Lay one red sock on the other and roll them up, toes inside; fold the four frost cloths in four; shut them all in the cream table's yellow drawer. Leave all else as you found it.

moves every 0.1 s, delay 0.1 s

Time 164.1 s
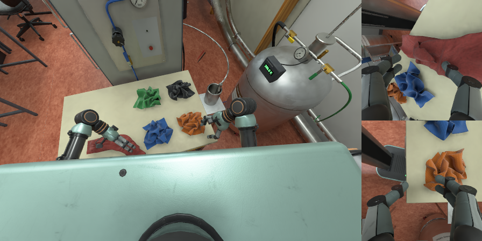C566 R533654300458590493468493594054t500464645i512535647m488536647e567626229 L426667282551580467433560543083t500551646i512451646m488450647e397614221 E496566

L508498494497500495500
L506498495
L503498498499500498500
hold
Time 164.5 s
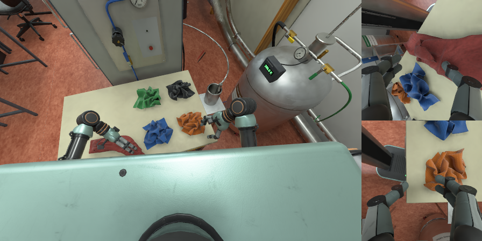C566 R532654300458590493468493594054t500464645i512535647m488536647e567626229 L429667280556575464437566541083t500551646i512451646m488450647e398615221 E496566

hold
hold
hold
hold
L500491499t500490500i500509500m500507500
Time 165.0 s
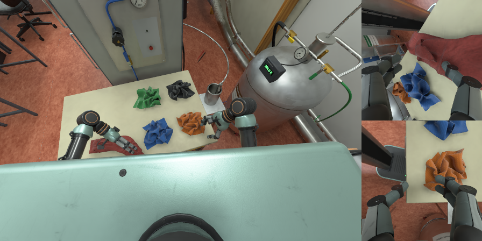C566 R533654300458590493468493594054t500464645i512535647m488536647e567626229 L429667280556574464438567540083t500551646i512451646m488450647e398615221 E496566

L499482500501500501500t500487500i500512500m500511500
L496477501502500503500i500512500m500511500
L494478501503499505500i500505500m500504500
L492481501505498509500t500497500i500503500m500505500
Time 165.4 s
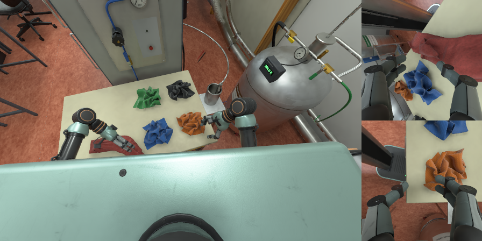C566 R532654300458590493468493594054t500464645i512535647m488536647e567626229 L428660280554577466436564542061t500539646i512462646m488460647e394613221 E496566

L490484501508498513500t500496499i500504500m500504499
L488486500509498514500t500499500i500502500
L487488500509497514500
L484490501509497514500
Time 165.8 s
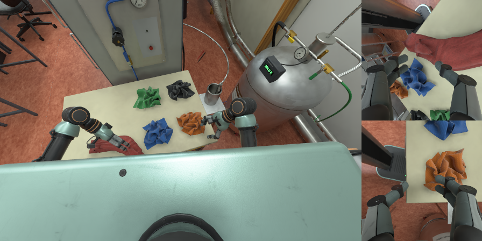C566 R532654300458590493468493594054t500464645i512535647m488536647e567626229 L423654281541588476424547545055t500536645i512464647m488464646e385605218 E496566

L483493501508497514500
L485495500507498511500
L489497500505499508500
hold
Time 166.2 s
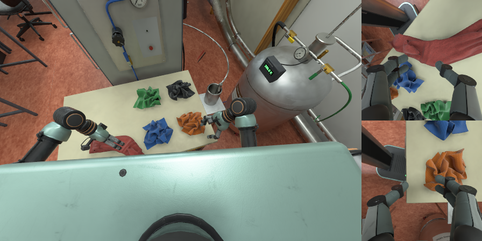C566 R533654300458590493468493594054t500464645i512535647m488536647e567626229 L417652282525596487416528546056t500537646i512464647m488464646e376594215 E496566

hold
hold
B499500498
B495502493
B489504485
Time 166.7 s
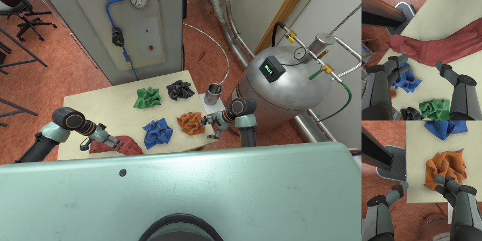C566 R533654300458590493468493594054t500464645i512535647m488536647e567626229 L416652282523597488415526547056t500537646i512464647m488464646e374591215 E496566

L500499498 B481507475
B475509467
B470512459
B464514451
